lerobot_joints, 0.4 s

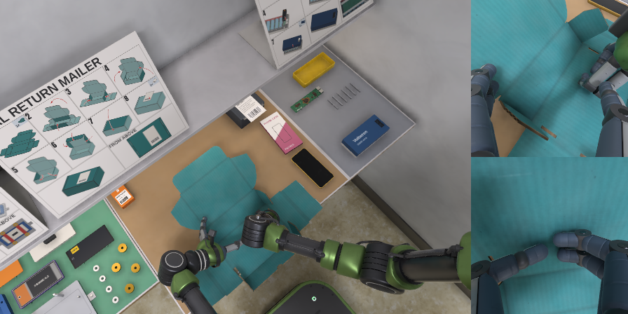R joints -31 7 71 -33 -91 -54, 467 -57 800, 14 10 -99, -3 99 9, 7, tips 0 -10 123, 12 12 126, -12 16 129. L joints 2 9 68 58 -101 9, 521 46 882, 37 -68 -64, -86 -50 4, 126, tips 0 75 146, 12 -74 146, -12 -74 146. Torso joints 757. Base. Camera 267 145 2052, 34 -23 -91, -62 -78 -4
{"right_j1.pos": -31.0, "right_j2.pos": 7.1, "right_j3.pos": 71.5, "right_j4.pos": -33.4, "right_j5.pos": -90.7, "right_j6.pos": -54.4, "right_grip.pos": 6, "right_thumb_x.pos": 0.0, "right_thumb_y.pos": -10.2, "right_thumb_z.pos": 123.1, "right_index_x.pos": 11.5, "right_index_y.pos": 12.5, "right_index_z.pos": 125.9, "right_middle_x.pos": -11.5, "right_middle_y.pos": 15.6, "right_middle_z.pos": 129.0, "left_j1.pos": 1.6, "left_j2.pos": 8.8, "left_j3.pos": 68.4, "left_j4.pos": 58.3, "left_j5.pos": -100.6, "left_j6.pos": 9.0, "left_grip.pos": 100, "left_thumb_x.pos": 0.0, "left_thumb_y.pos": 75.2, "left_thumb_z.pos": 145.5, "left_index_x.pos": 11.5, "left_index_y.pos": -74.1, "left_index_z.pos": 146.4, "left_middle_x.pos": -11.5, "left_middle_y.pos": -74.2, "left_middle_z.pos": 146.5, "t1.pos": 757.5, "forward.pos": 0.0, "left.pos": 0.0, "turn_left.pos": 0.0}

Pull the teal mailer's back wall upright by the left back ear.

{"right_j1.pos": -30.8, "right_j2.pos": 7.2, "right_j3.pos": 69.9, "right_j4.pos": -33.4, "right_j5.pos": -89.6, "right_j6.pos": -53.8, "right_grip.pos": 16, "right_thumb_x.pos": 0.0, "right_thumb_y.pos": -18.6, "right_thumb_z.pos": 128.9, "right_index_x.pos": 11.5, "right_index_y.pos": 17.7, "right_index_z.pos": 130.5, "right_middle_x.pos": -11.5, "right_middle_y.pos": 17.7, "right_middle_z.pos": 130.5, "left_j1.pos": 5.9, "left_j2.pos": 3.0, "left_j3.pos": 66.9, "left_j4.pos": 68.6, "left_j5.pos": -102.0, "left_j6.pos": -6.1, "left_grip.pos": 100, "left_thumb_x.pos": 0.0, "left_thumb_y.pos": 75.3, "left_thumb_z.pos": 145.6, "left_index_x.pos": 11.5, "left_index_y.pos": -73.7, "left_index_z.pos": 146.2, "left_middle_x.pos": -11.5, "left_middle_y.pos": -73.8, "left_middle_z.pos": 146.3, "t1.pos": 756.8, "forward.pos": 0.0, "left.pos": 0.0, "turn_left.pos": 0.0}
